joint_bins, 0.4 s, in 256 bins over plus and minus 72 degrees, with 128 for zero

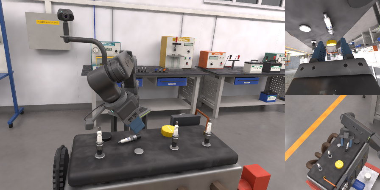R joints -30 52 37 30 110 -119, 438 304 61, -52 25 -82, -43 -90 0, 45. Camera 898 594 330, -83 -47 -30, -51 86 5

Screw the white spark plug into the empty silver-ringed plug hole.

128 129 135 127 122 123 99
